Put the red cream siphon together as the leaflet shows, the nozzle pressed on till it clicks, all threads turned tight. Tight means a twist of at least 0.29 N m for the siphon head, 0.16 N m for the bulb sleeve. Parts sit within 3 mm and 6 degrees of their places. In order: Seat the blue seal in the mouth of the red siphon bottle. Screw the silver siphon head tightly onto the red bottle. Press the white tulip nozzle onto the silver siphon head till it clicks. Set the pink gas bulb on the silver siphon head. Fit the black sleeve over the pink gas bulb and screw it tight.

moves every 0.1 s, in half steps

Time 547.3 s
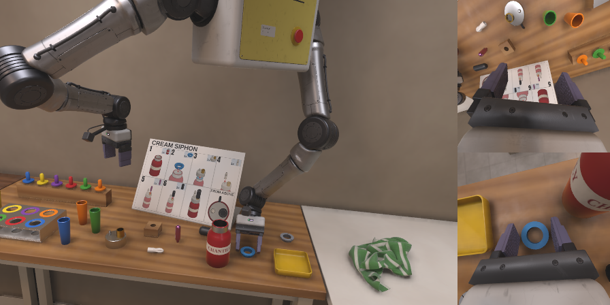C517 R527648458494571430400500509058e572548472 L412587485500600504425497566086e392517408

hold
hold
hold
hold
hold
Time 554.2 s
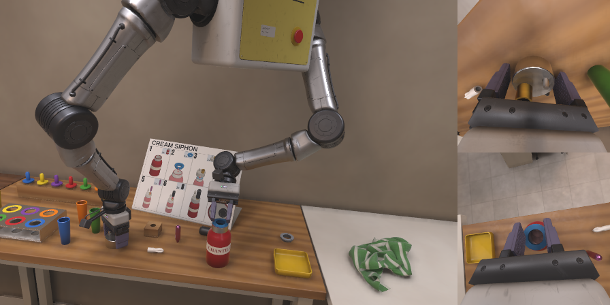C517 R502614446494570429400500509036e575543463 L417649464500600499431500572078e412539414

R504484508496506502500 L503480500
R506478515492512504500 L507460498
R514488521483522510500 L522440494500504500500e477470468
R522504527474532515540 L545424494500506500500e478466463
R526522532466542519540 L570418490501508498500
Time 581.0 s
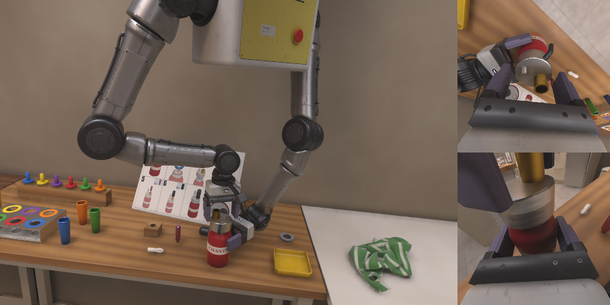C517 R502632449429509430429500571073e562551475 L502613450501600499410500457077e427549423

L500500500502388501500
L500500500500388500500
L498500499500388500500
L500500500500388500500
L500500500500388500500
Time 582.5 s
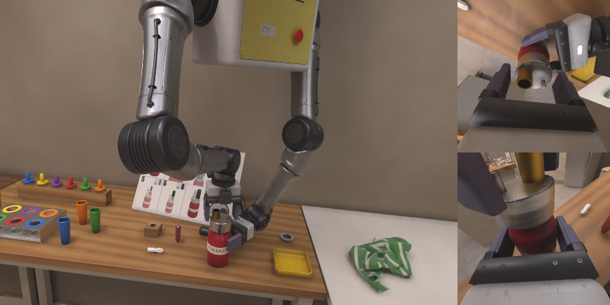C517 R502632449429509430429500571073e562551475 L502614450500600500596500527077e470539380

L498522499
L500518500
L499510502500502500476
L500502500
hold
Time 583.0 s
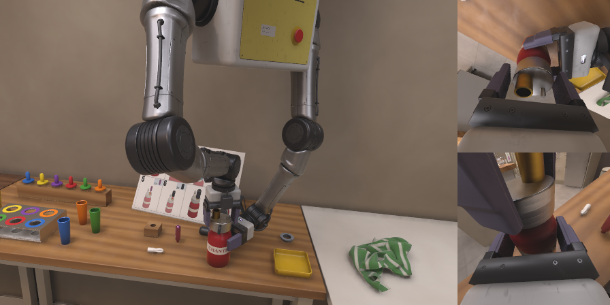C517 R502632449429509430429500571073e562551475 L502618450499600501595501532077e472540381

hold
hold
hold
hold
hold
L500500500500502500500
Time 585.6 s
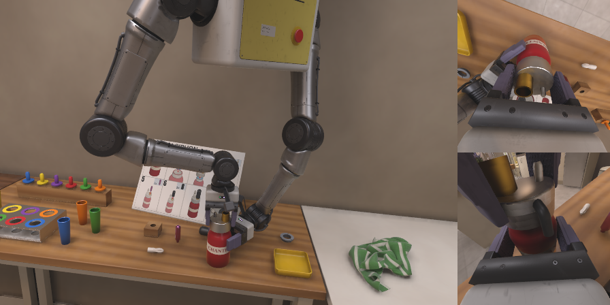C517 R501632449428509431431501572073e562551475 L502618449501600499400501501065e425549433

L498502506502524501500
hold
hold
hold
L499502504502518501500
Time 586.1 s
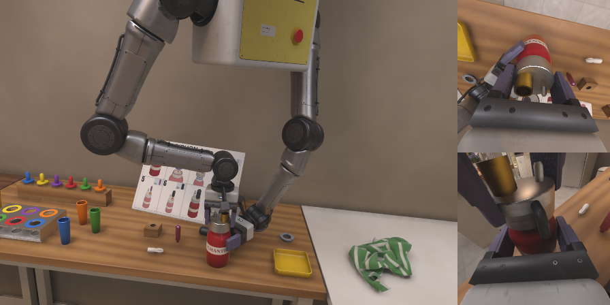C517 R501632449428509432431500573073e561551475 L502618449501600499401501510065e424549435

L499502504502530501500
L499502504502524501500
hold
L499502502500506500500
hold
hold
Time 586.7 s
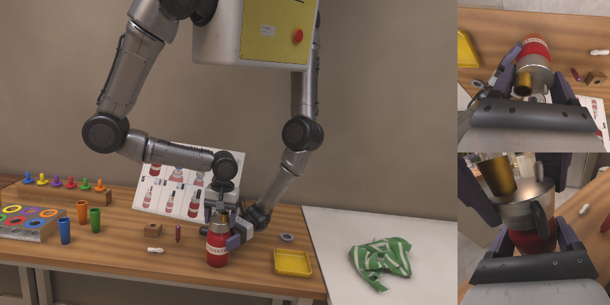C517 R501632448428509431431500572073e561551475 L502618450500600499402501522065e424549438

L500502500500500500500
L500500500500496500512
hold
hold
hold
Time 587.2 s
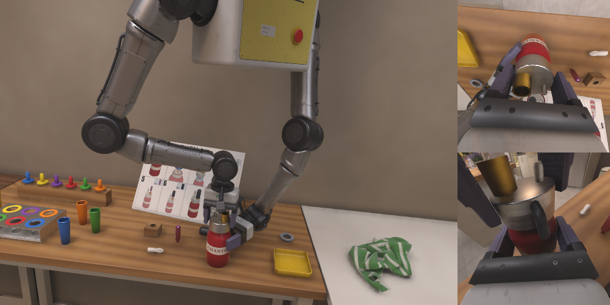C517 R501632448429509430430500571073e562551475 L502618450500600499402500521074e424549438

L502500501
hold
L502498501
L502482501500498500500
L499464502500496503461
L493440502500486503500
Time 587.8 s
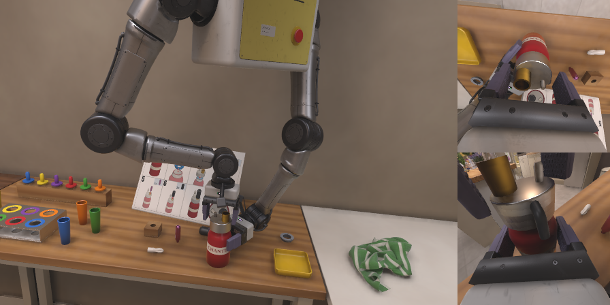C517 R501632449429509430429500571073e561551475 L502614450500600499402500519077e423549438

L486422502500472503500
L465420504501452506500
L442434507503438510500
L426470509504430511500
L418512509504428511500
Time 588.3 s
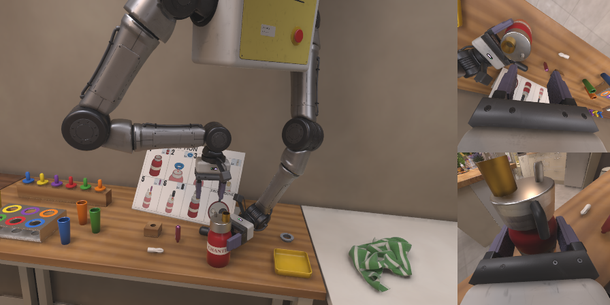C517 R501632449429509430429500571073e562551475 L490597451494600500404494474051e416544426

L418542509507426510500
L421556508508426509500
L424566508508428509500
L424574508510428510500
L427580508512430511500
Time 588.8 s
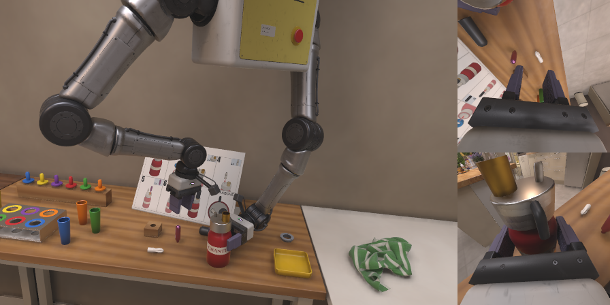C517 R502632449429509430429500571073e562551475 L469613454485599500443491418038e411538412

L430582507513432510500
L440578507512440507500e512506491
L449570504511450506500
L462560507508462506500
L475552504506472505500
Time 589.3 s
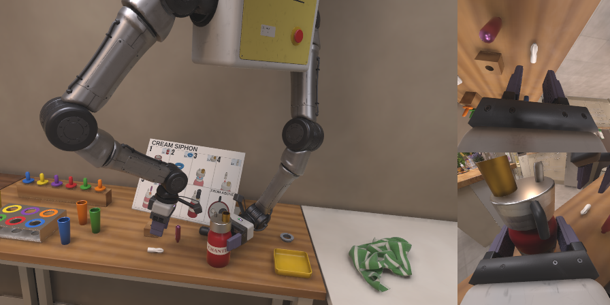C517 R502632449429509430429500571073e562551475 L453633455478598500492498400038e415540410

L486538502505482504500
L492524501
L497512500
L498504499500500500500
hold
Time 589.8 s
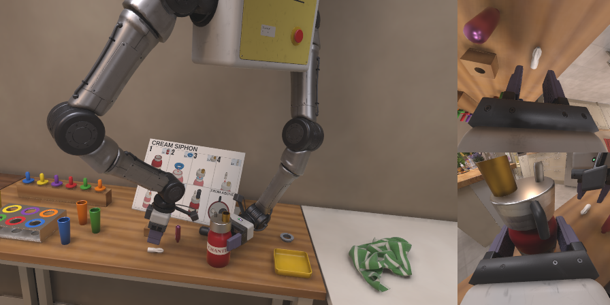C517 R502632449429509430429500571073e562551475 L451639455477597500500500400038e418542411

hold
L501514498500500500490
L502530497
L504540498500500497500
L504542498
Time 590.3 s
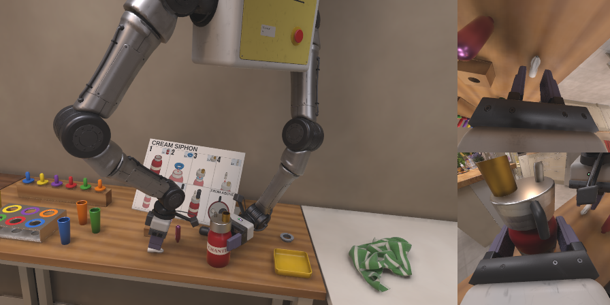C517 R502632449429509430429500571073e562551475 L452646455478598500500500400028e421544412

L503536500
L503526500
hold
L500504500
hold
hold
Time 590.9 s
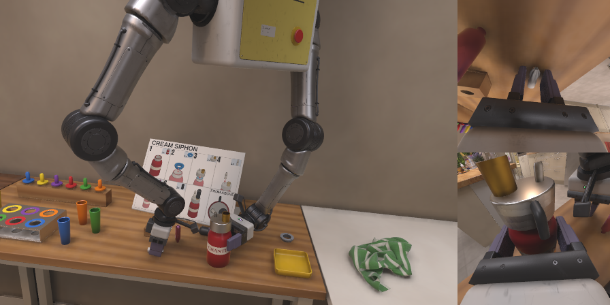C517 R502632449429509430429500571073e562551475 L452650455478598500500500400028e424546414

L500498500500502500478
hold
hold
hold
hold
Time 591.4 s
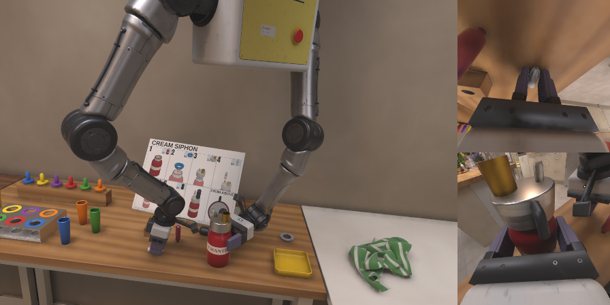C517 R502632449429509430429500571073e562551475 L452650455478598500499500400017e424546414

hold
hold
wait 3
L500498500
L503486500498500496500
L508468499496502489500
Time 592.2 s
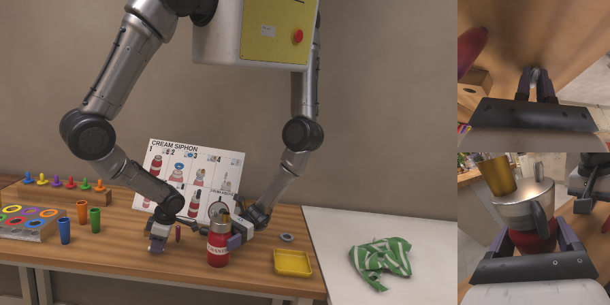C517 R502632449429509430429500571073e562551475 L453648455480598499499499400015e423545414

L524450498491504476500
L541436496484508461500
L555426496481510446500
L564424495480512437500
L569424494480512433500
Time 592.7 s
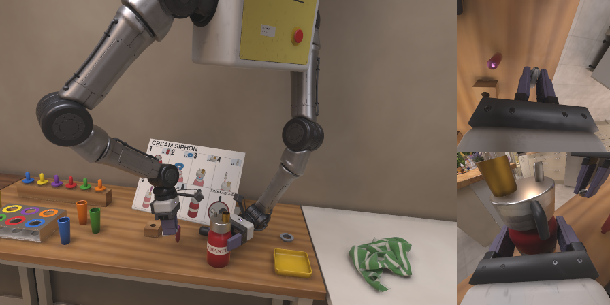C517 R502632449429509430429500571073e562551475 L466630454523596485487487402015e411538413

L571428496483512430500
L571428496486512429500
L571428496487510430500
L572430497488508429500
L571434498489506432500
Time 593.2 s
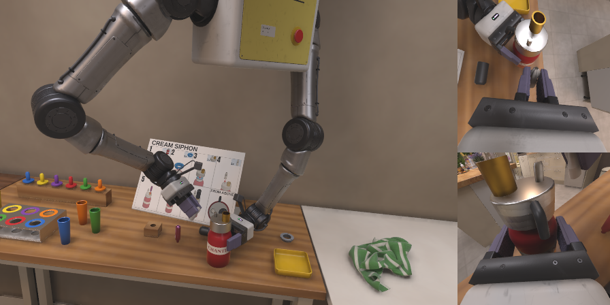C517 R502632449429509430429500571073e562551475 L485611453573561470470490405015e405534418

L566442499491504438500
L557450498495502446500
L548464499495500456500
L538480499495500466500
L526496499498500479500
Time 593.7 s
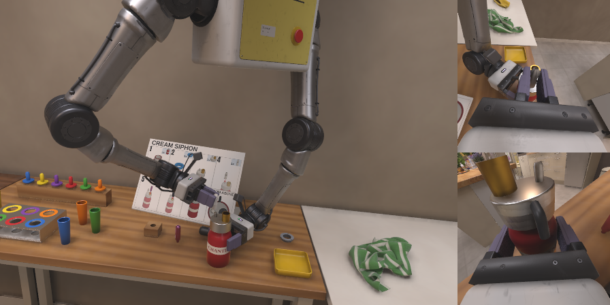C517 R502632449429509430429500571073e562551475 L498601453591526467466499406015e412540419

L513508500500500490500
L504508501501500496500
hold
hold
hold
L497502498497500500500
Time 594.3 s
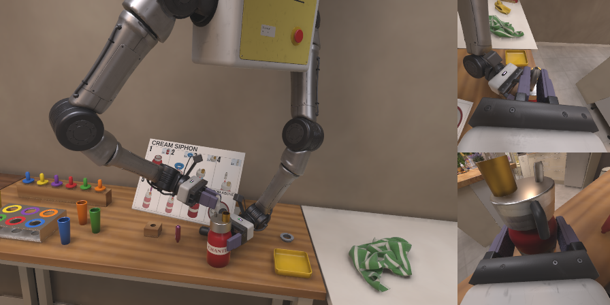C517 R502632449429509430429500571073e562551475 L499602453592523467466501406015e414542419

L495504494
hold
hold
hold
L499506502
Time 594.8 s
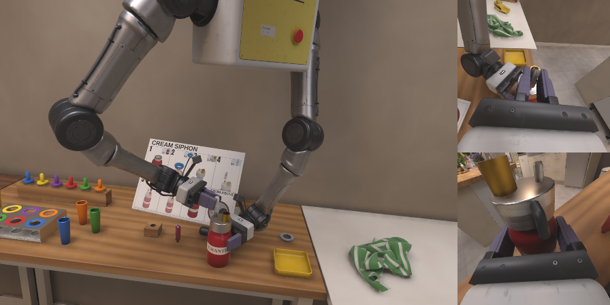C517 R502632449429509430429500571073e562551475 L498603452592522467466499406015e414541419

L499510502501500498500
L499512502
L500510500
hold
hold
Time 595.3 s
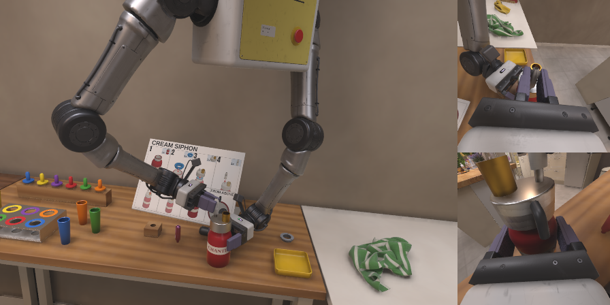C517 R502632449429509430429500571073e562551475 L498605452592522467466500406015e415542419

L500506500
L500508500
L500510500
L500512500
L500514500
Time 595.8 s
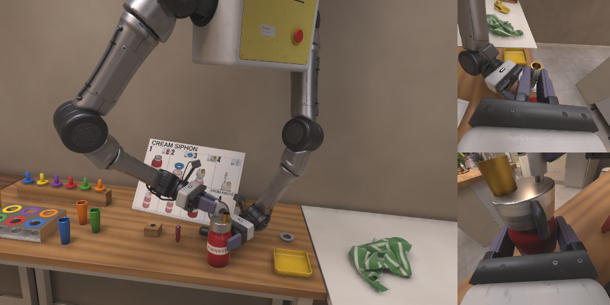C517 R502632449429509430429500571073e562551475 L498606452592521467466500406015e416543420

L500512500
L500514500
L500516500
L500518500
L500520500
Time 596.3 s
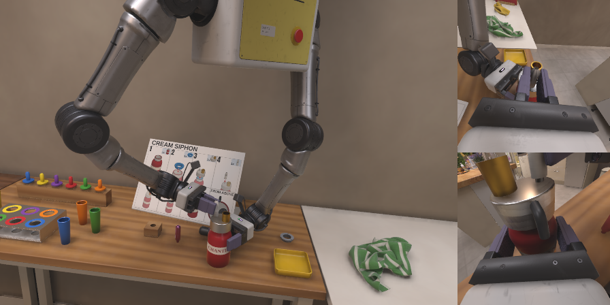C517 R502632449430509430429500571073e562551476 L498607452592519466466500406015e417544420

L501522498
L501524498
hold
hold
L500510500
L499504502502500507510
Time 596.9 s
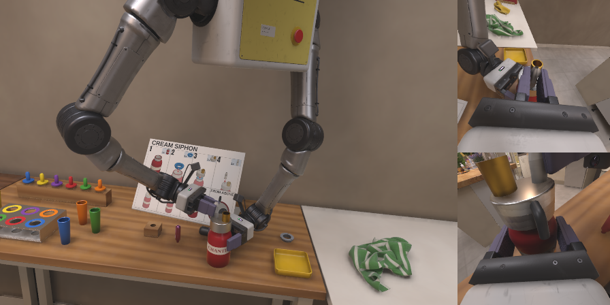C517 R502632449430509430429500571073e562551475 L498608452592520467466500406015e418544420

hold
hold
hold
hold
L500500500500500500500
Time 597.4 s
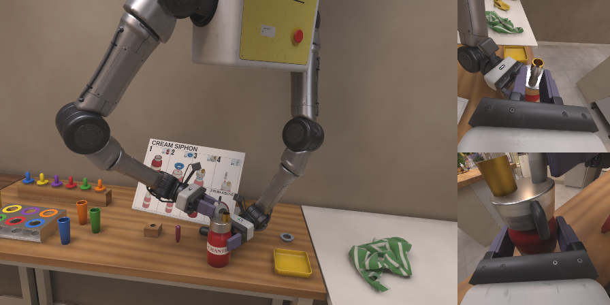C517 R502632449429509430429500571073e562551475 L498608452592522467466500406025e417544420

L499498502
L489488504499494504500e482486497
L474480508499488512517
L450488513496476522500
L434504518494462531500
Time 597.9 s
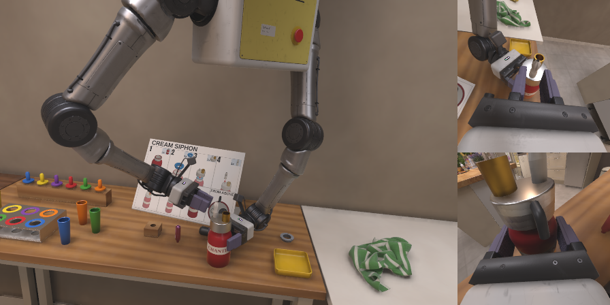C517 R502632449429509430429500571073e561551475 L491606455592533478479495402031e411539417

L423524522494450538500
L419538524494442541500
L420546527497438538500
L421550526496436535500e494476458
L430552523498440529500e503488470
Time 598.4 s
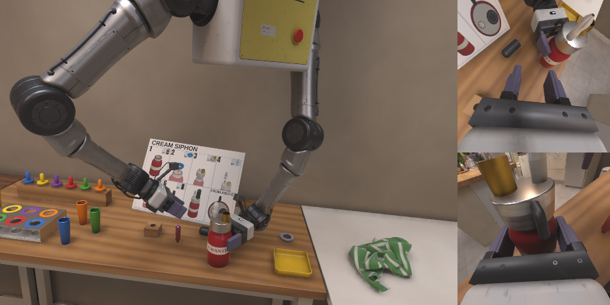C517 R502632449429509430429500571073e562551475 L469617461575562523536492407042e406529403

L442552524501448526500
L458550523501456518500
L472544524502464514500
L491534516501478508500
L500524513501490506500
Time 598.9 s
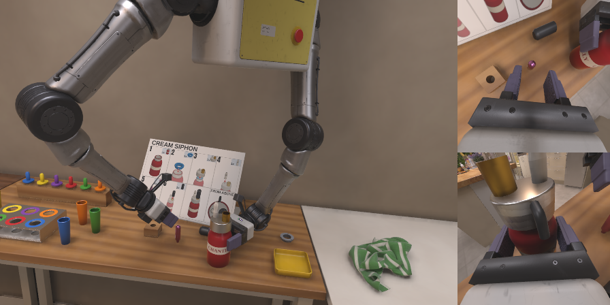C517 R502632449429509430429500571073e562551475 L461628467555571545564500423042e410532400

L502514507
hold
L498500499500500500500
hold
hold
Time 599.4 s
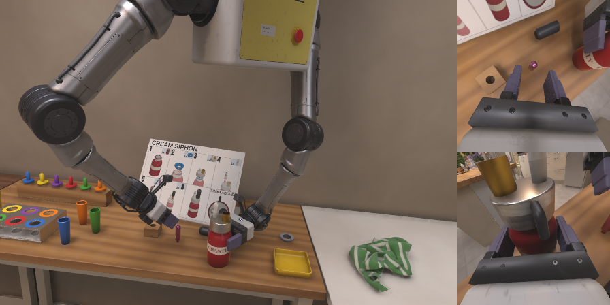C517 R502632449429509430429500571073e562551475 L462629467554571545564500423042e412533401

L506508505500500500488
L514518511
L522526517
L524530518
L524530518
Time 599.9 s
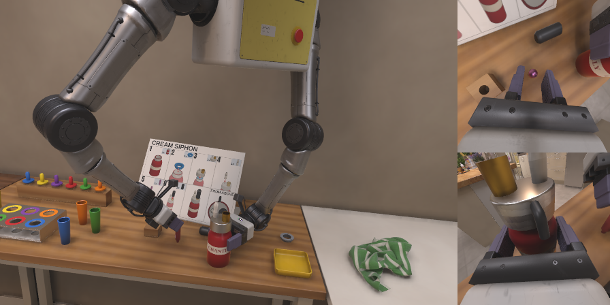C517 R502632449430509430429500571073e562551475 L466635471554571545564500423030e416538404

L522528517
L515522514
L510516510500500500500
hold
hold
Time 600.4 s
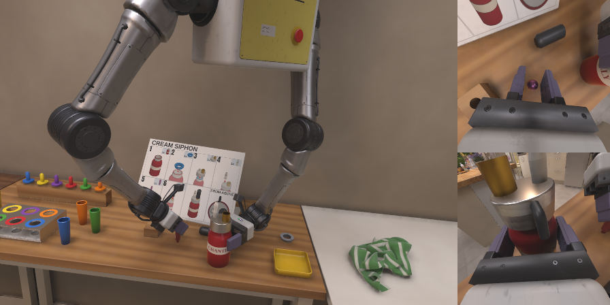C517 R502632449430509430429500571073e562551475 L469639474554571545564500423030e421542407

hold
L500500500
L500500500500500500481
hold
hold
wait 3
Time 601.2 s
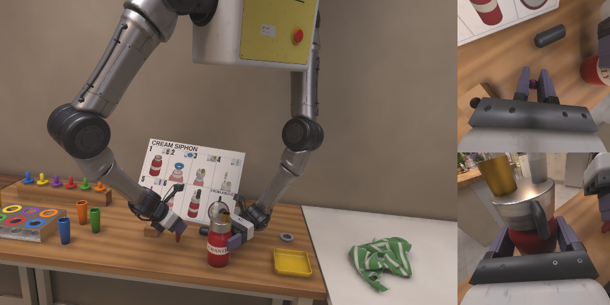C517 R502632449429509430429500571073e562551475 L470639474554571545564500423017e421542407

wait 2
L500500500500500500494
hold
L500498500
L501488496500502500500e480490503
L500474490499504502500e464480505
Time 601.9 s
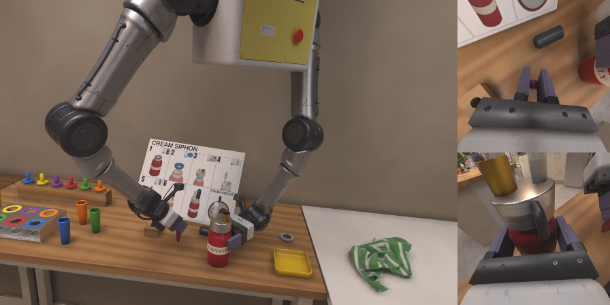C517 R502632449429509430429500571073e562551475 L470637473554571545564500423016e420542408

L500464480499512504500e453472502
L507456470499520504500e459470492
L516446452498532506500e466466475
L524434438496542509500
L532426431494550511500
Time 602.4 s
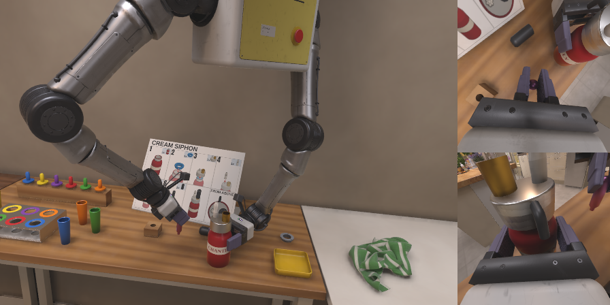C517 R502632449430509430429500571073e562551475 L474623461559576527540502408016e410533403

L542422431496560509500
L555420434496566505500
L564420441497570500500
L572424454495570496500
L580428467496566492500
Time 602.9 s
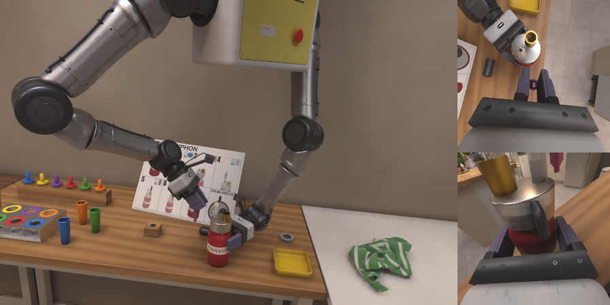C517 R502632449430509430429500571073e562551475 L490602446562578487481499402016e405529403

L579438482496560489500
L573452492496550489500
L563468502497540490500
L554482505497530490500
L537498508498520493500
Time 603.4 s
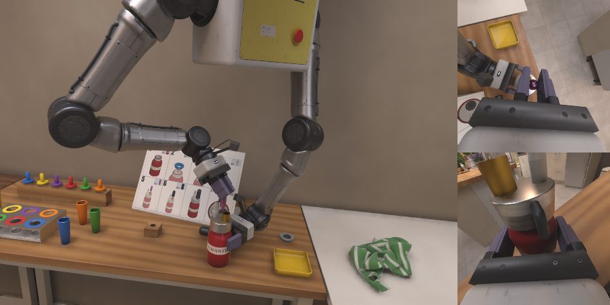C517 R502632449430509430429500571073e562551475 L507592445558572461445500417016e412540419

L521508506
L508508503
L502504501500500500500
hold
hold
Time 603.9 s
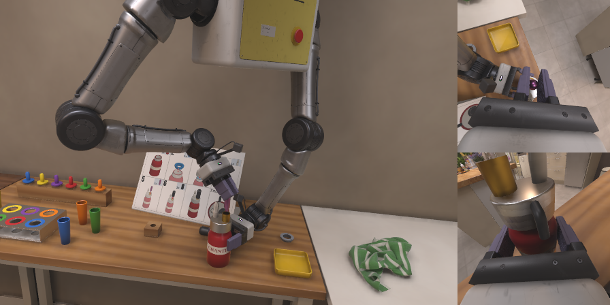C517 R502632449430509430429500571073e562551475 L509594446558571460443500418016e415542422

L500506497
L498514496500500497500
L500520497
L500522500
L500520500
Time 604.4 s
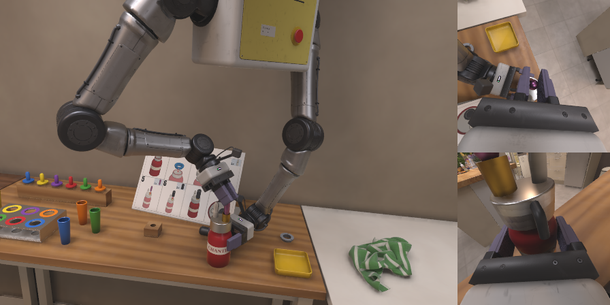C517 R502632449429509430429500571073e562551475 L509598445559570460443501418016e415543422

L498520499
L500516500
L500512500
hold
L500502500
hold
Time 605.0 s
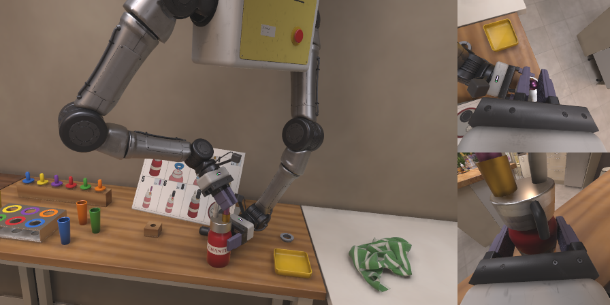C517 R502632449429509430429500571073e562551475 L509601445559570460443501418016e416543422

hold
L500500500500500500511
hold
hold
hold
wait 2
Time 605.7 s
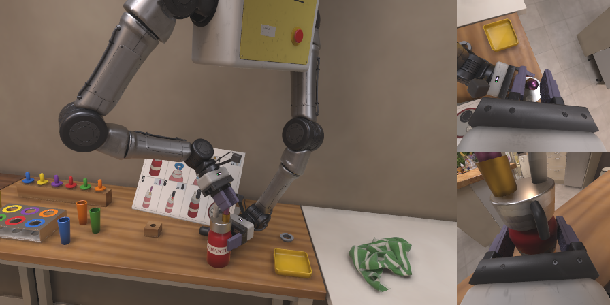C517 R502632449430509430429500571073e562551475 L509601445559570460443501418027e416543422

L495492504
L489478512
L476472529
L459478552502498501500
L444500571502494504527
